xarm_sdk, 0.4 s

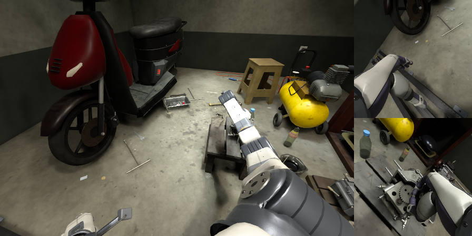R 351 -807 339, -1 -9 -100, -64 -77 7, 0, tips 18 35 106, 19 55 108, 7 45 63, -10 43 57, -22 41 52. L 382 11 347, 0 0 -100, -100 0 0, 96, tips 15 12 123, 21 -106 124, 4 -106 125, -13 -107 122, -28 -104 102. Base. Camera 113 -61 888, 58 -56 -59, -69 -72 0
right.set_servo_cartesian([351.3, -807.4, 339.3, 175.8, -2.7, -39.6])
right.set_gripper_position(0)
right.move_thumb(17.7, 35.4, 105.9)
right.move_index(18.7, 55.3, 107.6)
right.move_middle(6.7, 45.0, 63.1)
right.move_ring(-9.9, 42.7, 56.6)
right.move_little(-21.8, 41.3, 51.6)
left.set_servo_cartesian([381.8, 11.0, 346.9, -180.0, 0.0, -90.0])
left.set_gripper_position(850)
left.move_thumb(15.1, 12.0, 123.1)
left.move_index(21.1, -105.7, 124.2)
left.move_middle(4.0, -106.2, 125.3)
left.move_ring(-12.6, -106.9, 121.5)
left.move_little(-28.2, -104.4, 102.2)
base.move(0.0, 0.0, 0.0)

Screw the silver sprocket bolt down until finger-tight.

right.set_servo_cartesian([351.3, -809.4, 339.5, 175.1, -0.3, -13.6])
right.set_gripper_position(16)
right.move_thumb(17.7, 33.2, 106.2)
right.move_index(18.6, 57.6, 107.4)
right.move_middle(6.8, 44.9, 64.0)
right.move_ring(-9.9, 42.8, 57.4)
right.move_little(-21.4, 41.3, 51.7)
base.move(0.0, 0.1, 0.0)
